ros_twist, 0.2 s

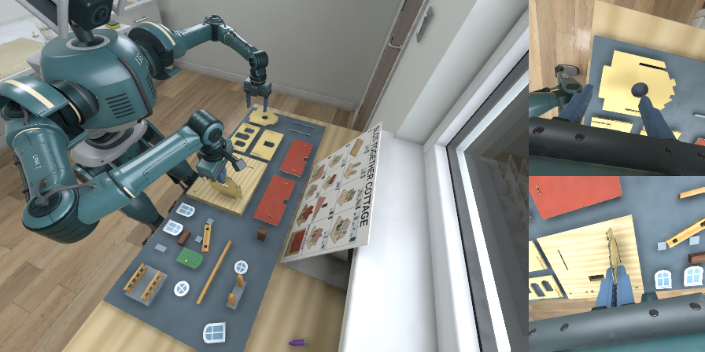R 454 -90 141, 1 15 -99, 0 -99 -15, 3. L 362 399 65, -1 -1 -100, 100 -1 -1, 69. Base. Camera 707 -468 679, -20 62 -76, 93 37 5

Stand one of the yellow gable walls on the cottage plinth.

right_twist: {linear: {x: 0.000, y: -0.008, z: -0.013}, angular: {x: 0.05, y: -0.03, z: 0.00}}
right_gripper: {position: 0.000}
left_twist: {linear: {x: 0.000, y: 0.000, z: 0.000}, angular: {x: 0.00, y: 0.00, z: 0.00}}
left_gripper: {position: 0.069}
cmd_vel: {linear: {x: 0.000, y: 0.000}, angular: {z: 0.00}}
